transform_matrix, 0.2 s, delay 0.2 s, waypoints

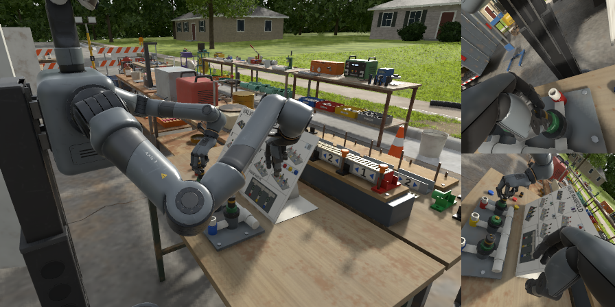R 524 -299 277, 0 0 -100, 42 91 0, 37, tips 16 20 123, 26 74 124, 6 74 125, -13 40 66. L 454 84 137, 0 -1 -100, 90 44 0, 18, tips 18 -32 123, 25 -64 124, 6 -68 125, -14 -43 56. Base. Camera -14 -903 665, 49 78 -39, 85 -53 0
right matrix: -0.906 0.424 -0.004 0.524 0.423 0.906 0.002 -0.299 0.005 0.000 -1.000 0.277; gripper: 0.037; thumb: 0.016 0.020 0.123; index: 0.026 0.074 0.124; middle: 0.006 0.074 0.125; ring: -0.013 0.040 0.066
left matrix: -0.441 0.897 0.001 0.454 0.897 0.441 -0.007 0.084 -0.006 -0.002 -1.000 0.137; gripper: 0.018; thumb: 0.018 -0.032 0.123; index: 0.025 -0.064 0.124; middle: 0.006 -0.068 0.125; ring: -0.014 -0.043 0.056
base: 0.000 0.000 0.000

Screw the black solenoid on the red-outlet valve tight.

right matrix: -0.906 0.424 -0.005 0.524 0.424 0.906 0.002 -0.299 0.005 0.000 -1.000 0.277; gripper: 0.039; index: 0.026 0.074 0.125; ring: -0.013 0.041 0.066
left matrix: -0.462 0.887 0.004 0.457 0.887 0.462 -0.003 0.083 -0.004 0.002 -1.000 0.139; gripper: 0.024; thumb: 0.018 -0.028 0.122; index: 0.025 -0.068 0.124; middle: 0.006 -0.072 0.124; ring: -0.013 -0.042 0.057
